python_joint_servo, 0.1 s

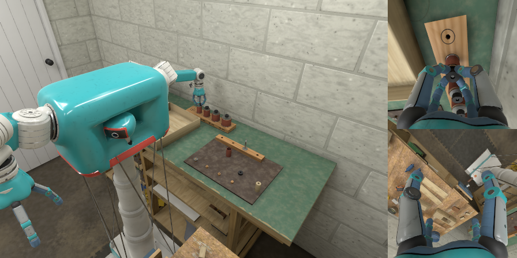R joints 85 105 -59 127 115 -101 -43, 298 -379 454, 1 -9 -100, 2 100 -9, 126, tips 0 -73 123, 72 0 123, 0 72 123, -72 0 123. L joints -58 34 59 79 67 -82 -126, -163 739 100, 0 1 -100, -57 82 0, 18, tips 0 15 122, 14 0 122, 0 -17 123, -18 0 122. Torso joints 625. Base. Camera 775 -360 901, -55 61 -58, 75 66 -1
right.servo_j([1.479, 1.825, -1.030, 2.223, 2.014, -1.760, -0.757])
right.gripper.move(0.126)
right.move_thumb(0.000, -0.073, 0.123)
right.move_index(0.072, 0.000, 0.123)
right.move_middle(0.000, 0.072, 0.123)
right.move_ring(-0.072, 0.000, 0.123)
left.servo_j([-1.004, 0.601, 1.035, 1.385, 1.167, -1.433, -2.191])
left.gripper.move(0.018)
left.move_thumb(0.000, 0.015, 0.122)
left.move_index(0.014, 0.000, 0.122)
left.move_middle(0.000, -0.017, 0.123)
left.move_ring(-0.018, 0.000, 0.122)
torso.move(0.625)
base.move(0.000, 0.000, 0.000)

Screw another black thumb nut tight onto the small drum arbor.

right.servo_j([1.480, 1.824, -1.030, 2.223, 2.014, -1.760, -0.755])
left.servo_j([-0.999, 0.605, 1.036, 1.384, 1.162, -1.439, -2.157])
left.gripper.move(0.021)
left.move_thumb(0.000, 0.017, 0.122)
left.move_index(0.015, 0.000, 0.122)
left.move_middle(0.000, -0.019, 0.123)
left.move_ring(-0.019, 0.000, 0.122)
